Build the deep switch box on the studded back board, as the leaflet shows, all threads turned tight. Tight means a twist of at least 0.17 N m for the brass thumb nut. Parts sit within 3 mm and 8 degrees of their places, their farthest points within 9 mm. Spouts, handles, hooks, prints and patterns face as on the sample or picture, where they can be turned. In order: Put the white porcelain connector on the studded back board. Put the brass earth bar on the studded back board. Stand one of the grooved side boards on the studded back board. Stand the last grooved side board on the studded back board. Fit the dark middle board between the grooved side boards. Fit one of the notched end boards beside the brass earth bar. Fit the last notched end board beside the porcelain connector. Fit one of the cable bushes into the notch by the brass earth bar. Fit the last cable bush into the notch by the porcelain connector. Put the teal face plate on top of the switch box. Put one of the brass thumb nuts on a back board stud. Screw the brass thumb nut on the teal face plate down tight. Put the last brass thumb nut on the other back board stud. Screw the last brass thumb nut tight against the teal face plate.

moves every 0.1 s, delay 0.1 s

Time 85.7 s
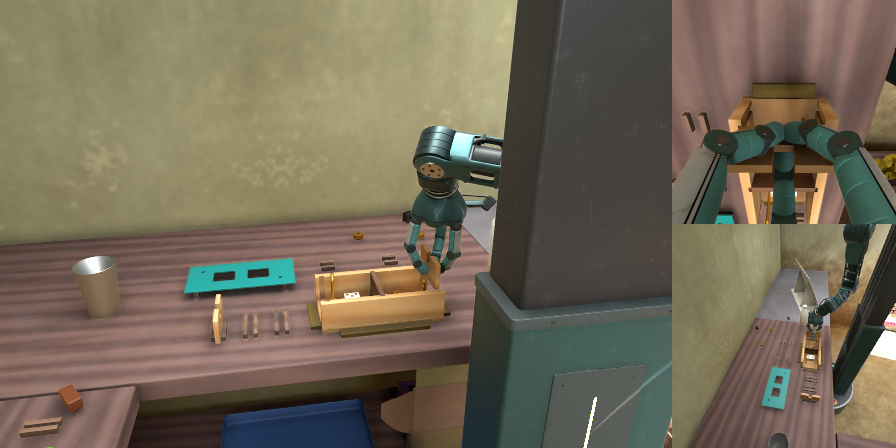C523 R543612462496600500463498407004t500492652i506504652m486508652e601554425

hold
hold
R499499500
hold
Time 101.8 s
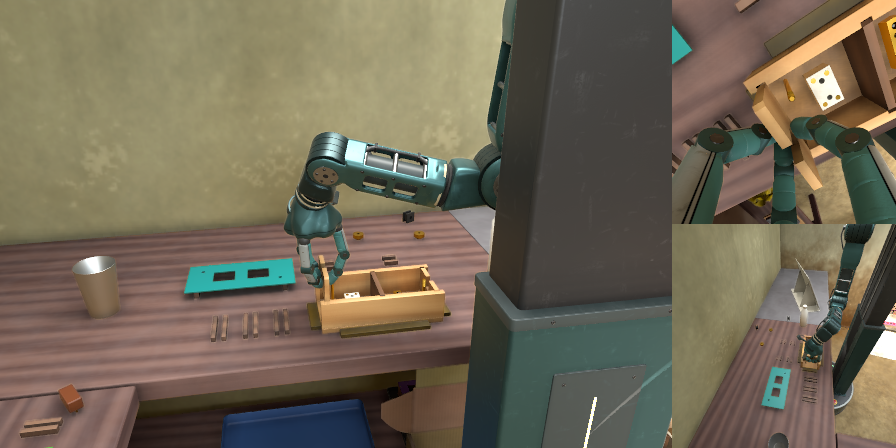C523 R491613455508600500561495421006t500490651i513508653m492505652e563562437

hold
hold
R500503500
R500506501
R500512501
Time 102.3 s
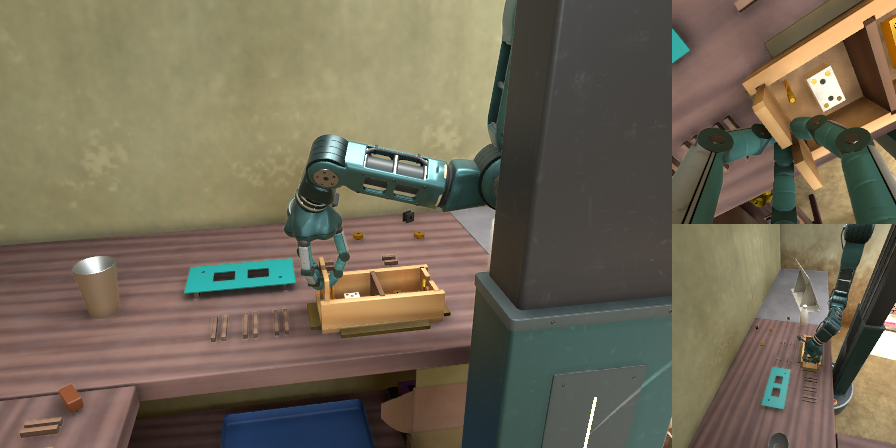C523 R491615455508600500561495421006t500490651i513508653m492505652e563562437

R500517500499500500500
R500520500
R500519500500500500500
R500514500
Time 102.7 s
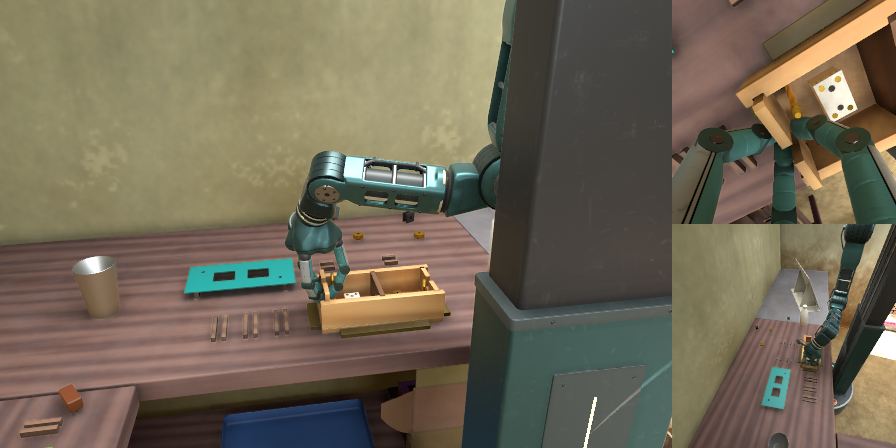C523 R491622455509600499561494421006t500490651i513508653m492505652e563562437

R500508500
R500503500
R500501500t500505497i488493493
R500500500t500501499i492495495m505497496
Rt500494500i499500498m496502499
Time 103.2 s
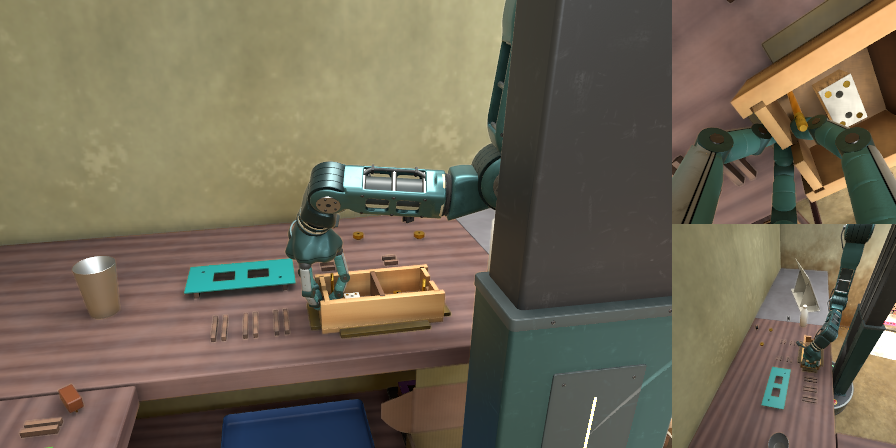C523 R491625455508600500561495421006t500490651i513508653m492505652e563562437

R500499500t500490501i505503499m490506500
Rt500489502i505503500m490506501
Ri505503500m490506501
Rt500497501m496502501
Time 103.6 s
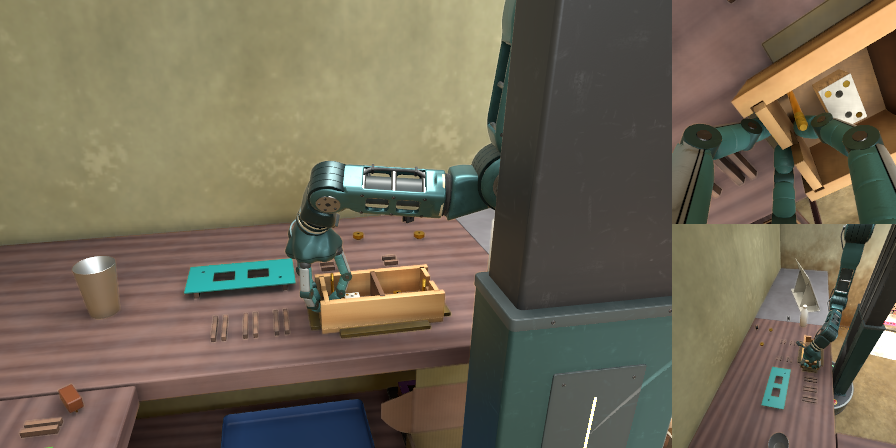C523 R491625455508600500561494421023t500480652i517510652m483510652e563562437

R500499500i501500500
R500493500
R500485500501500501500t500497500i502501501m498501500
R502472502504501507500t500496500i503502501m497502500
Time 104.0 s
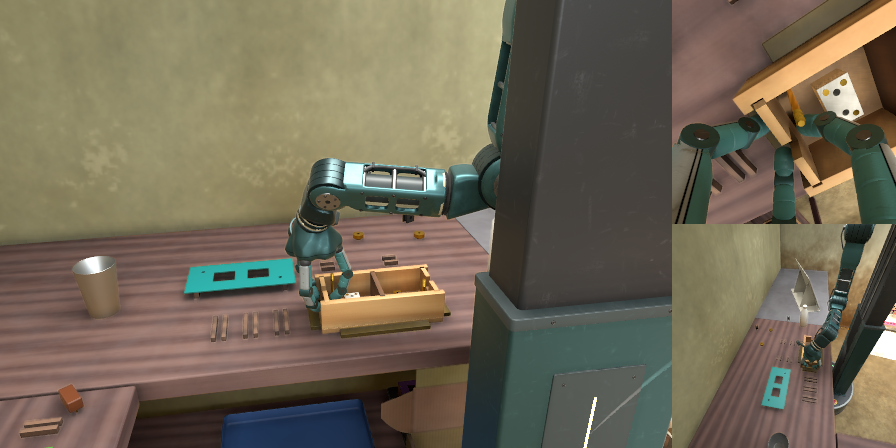C523 R491623455508600500561495421027t500478653i519511652m481511653e563562437

R505463506507503513500i503502500
R510463517510508517500
R515470530511513519500
R520482542511518520500
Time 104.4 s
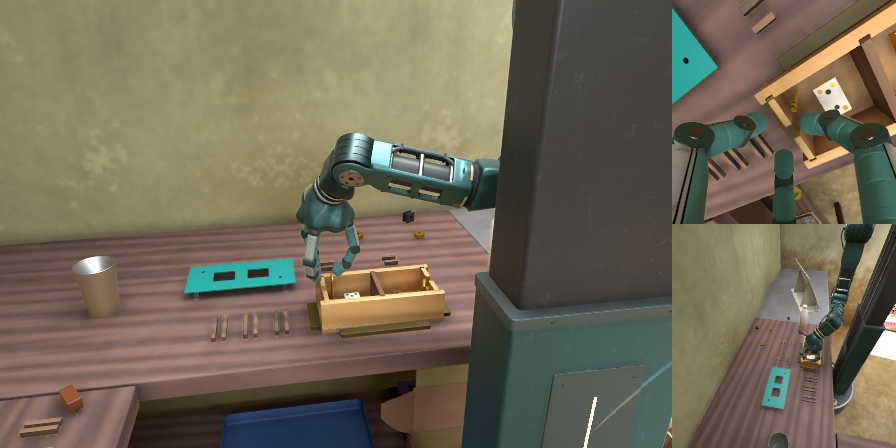C523 R493608461489599511553515417034t500474653i522513652m478513653e572562436

R524493549510520519500
R527499551508521517500
R529501549507522515500
R532501546506522512500
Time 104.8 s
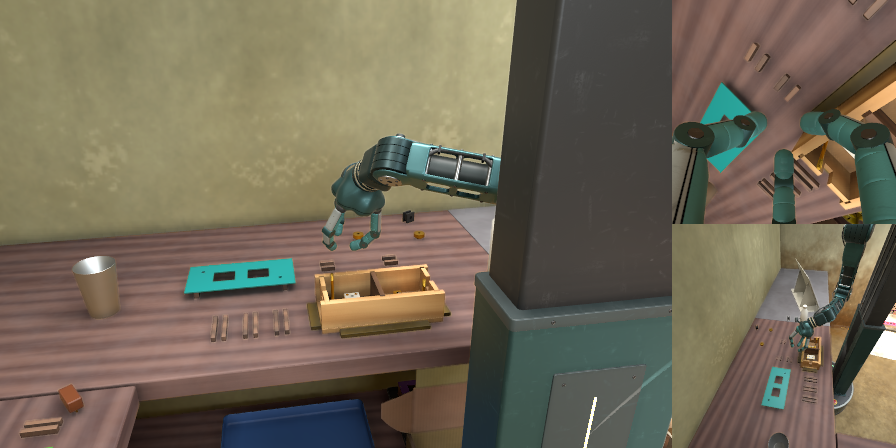C523 R503605481470591529521536409035t500474653i522513652m478513653e586560432

R534501544504522509500
R536501542502522506500
R539502539501523504500
R541501536500523503500
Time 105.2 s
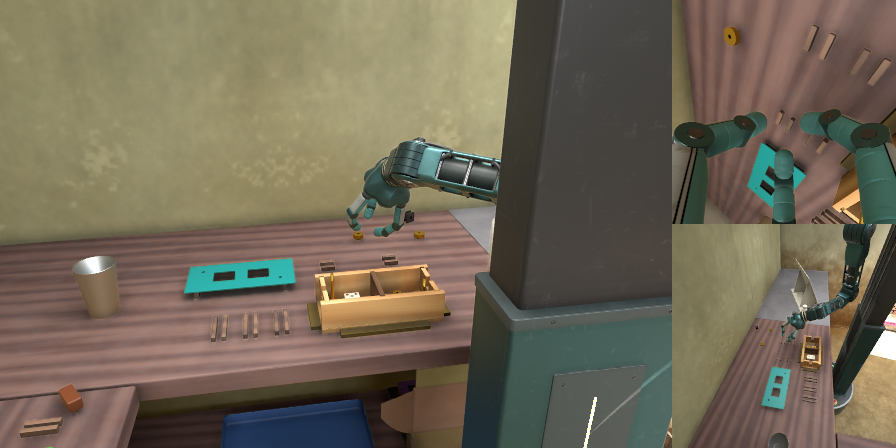C523 R517605499470586542488540409035t500474653i522513652m478513653e588558424

R544501532499523501500
R546501528497522500500
R548500524496522500500
R550500521494522501500
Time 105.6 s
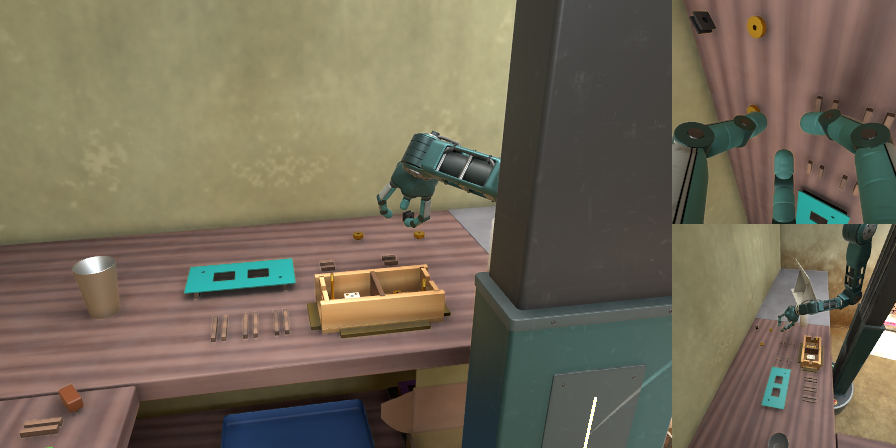C523 R536605512483587547459537417035t500474653i522513652m478513653e582559420

R552501517493522502500
R554503513491522503500
R555507510489522503500
R556516507487522503500
